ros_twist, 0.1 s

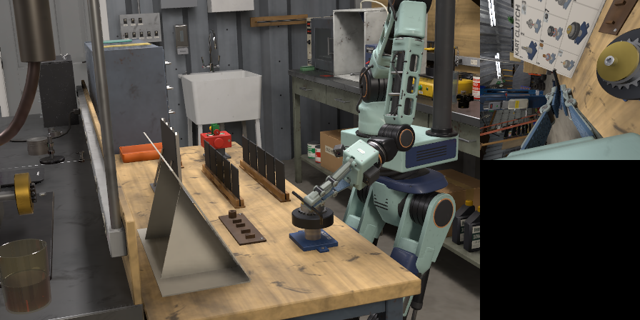R 501 305 980, 93 5 -37, -31 -46 -83, 6. Base. Camera 1286 1398 1419, -47 -85 -24, -87 49 -5

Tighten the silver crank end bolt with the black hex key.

twist: {linear: {x: -0.117, y: -0.150, z: 0.052}, angular: {x: 0.86, y: -0.64, z: -0.75}}
gripper: {position: 0.000}
cmd_vel: {linear: {x: 0.000, y: 0.000}, angular: {z: 0.00}}
